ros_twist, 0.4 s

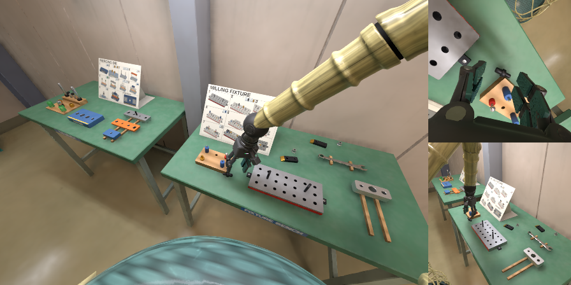R 562 27 947, -4 19 -98, -35 92 19, 60. Base. Camera 129 19 1504, 69 17 -70, 24 -97 0

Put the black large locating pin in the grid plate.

twist: {linear: {x: -0.022, y: 0.040, z: -0.067}, angular: {x: 0.06, y: 0.10, z: -0.45}}
gripper: {position: 0.060}
cmd_vel: {linear: {x: 0.000, y: 0.000}, angular: {z: 0.000}}
